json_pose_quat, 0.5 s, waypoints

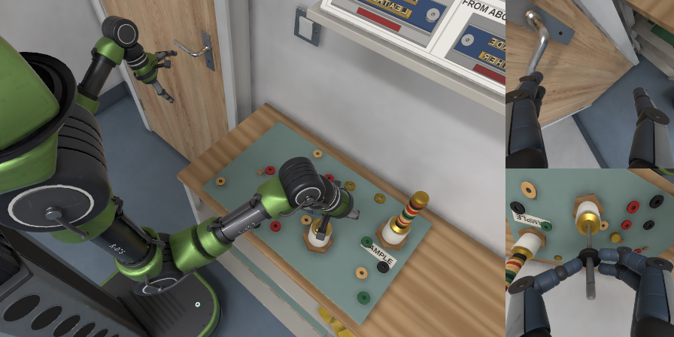R 484 -407 993, 29 14 -95, -43 90 0, 20, tips 0 -18 129, 12 19 131, -12 18 131. L 530 258 998, 64 10 -76, -61 -53 -59, 126, tips 0 75 145, 12 -74 147, -12 -74 147. Base. Camera 80 -552 1775, 39 39 -83, 68 -73 -2
{"right": {"position": [0.484, -0.407, 0.993], "rotation": [0.156, -0.217, 0.963, 0.036], "gripper": 0.020, "thumb": [0.000, -0.018, 0.129], "index": [0.012, 0.019, 0.131], "middle": [-0.012, 0.018, 0.131]}, "left": {"position": [0.530, 0.258, 0.998], "rotation": [0.207, -0.829, 0.438, -0.279], "gripper": 0.126, "thumb": [0.000, 0.075, 0.145], "index": [0.012, -0.074, 0.147], "middle": [-0.012, -0.074, 0.147]}, "base": [0.000, 0.000, 0.000]}

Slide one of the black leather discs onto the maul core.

{"right": {"position": [0.484, -0.406, 0.922], "rotation": [0.231, -0.215, 0.946, 0.072], "gripper": 0.005, "thumb": [0.000, -0.007, 0.123], "index": [0.012, 0.011, 0.127], "middle": [-0.012, 0.011, 0.128]}}
